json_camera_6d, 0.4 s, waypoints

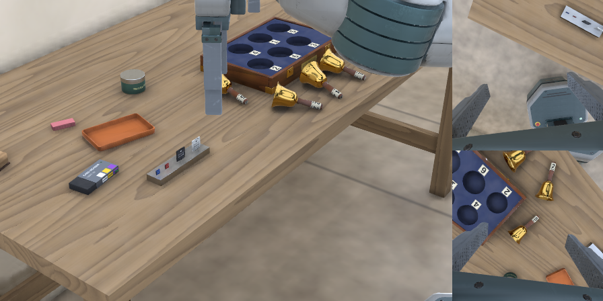R 61 -334 1620, 1 86 50, -5 50 -86, 128. L -15 -102 1173, 1 85 52, 5 -52 85, 128. Camera 808, -1 -85 -52
{"right": {"position": [0.061, -0.334, 1.620], "rotation": [0.999, 0.019, -0.044, -0.048, 0.503, -0.863], "gripper": 0.128}, "left": {"position": [-0.015, -0.102, 1.173], "rotation": [-0.998, -0.019, 0.051, 0.054, -0.524, 0.850], "gripper": 0.128}}

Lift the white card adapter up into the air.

{"right": {"position": [0.065, -0.232, 1.518], "rotation": [1.000, -0.025, -0.002, 0.003, 0.180, -0.984], "gripper": 0.128}, "left": {"position": [-0.015, -0.102, 1.173], "rotation": [-0.998, -0.020, 0.051, 0.054, -0.524, 0.850], "gripper": 0.128}}
